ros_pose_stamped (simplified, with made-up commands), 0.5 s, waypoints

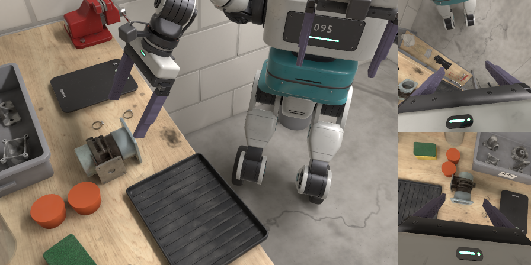R 584 -390 135, 31 -38 -87, -66 -75 9, 118. L 440 20 247, 0 0 -100, 0 100 0, 128. Camera 1087 -74 684, -65 -20 -73, -28 96 0
right_pose: {position: {x: 0.5843, y: -0.3895, z: 0.1351}, orientation: {x: 0.909, y: -0.332, z: 0.217, w: 0.128}}
right_gripper: {position: 0.1180}
left_pose: {position: {x: 0.4400, y: 0.0196, z: 0.2469}, orientation: {x: -0.001, y: 1.000, z: 0.000, w: 0.000}}
left_gripper: {position: 0.1280}

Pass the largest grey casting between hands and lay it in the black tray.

right_pose: {position: {x: 0.5982, y: -0.3928, z: 0.1290}, orientation: {x: 0.899, y: -0.346, z: 0.233, w: 0.132}}
left_pose: {position: {x: 0.4396, y: 0.0197, z: 0.2471}, orientation: {x: -0.001, y: 1.000, z: 0.000, w: 0.000}}
